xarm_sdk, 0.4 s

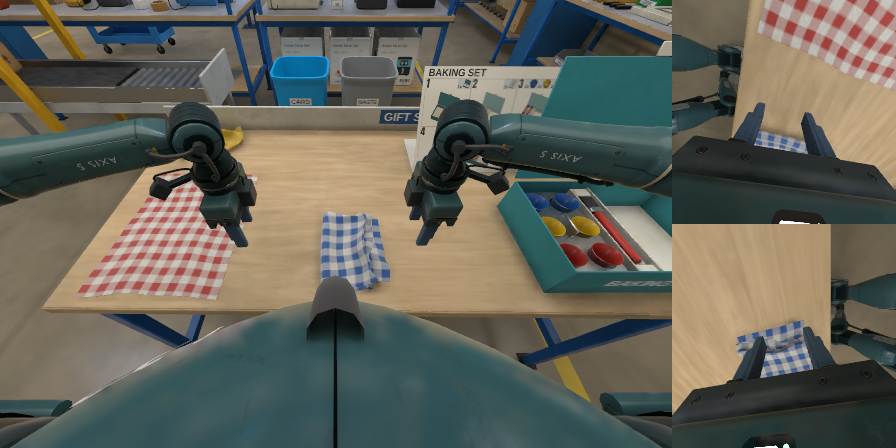R 407 -165 155, 1 0 -100, -100 -2 -1, 52. L 405 182 152, 0 -1 -100, 100 8 0, 52. Base. Head 0 52. Camera 105 -1 545, 62 0 -78, 0 -100 0
right.set_servo_cartesian([407.0, -164.8, 154.6, -179.6, 0.2, -88.7])
right.set_gripper_position(402)
left.set_servo_cartesian([405.4, 181.6, 151.9, -179.7, 0.5, 94.5])
left.set_gripper_position(402)
base.move(0.0, 0.0, 0.0)
head.move(-0.1, 51.5)

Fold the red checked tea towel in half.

right.set_servo_cartesian([406.9, -164.3, 154.8, -179.6, 0.1, -88.7])
left.set_servo_cartesian([405.5, 182.2, 151.8, -179.7, 0.6, 94.5])
base.move(-1.9, 46.5, -0.1)
head.move(-0.2, 51.5)
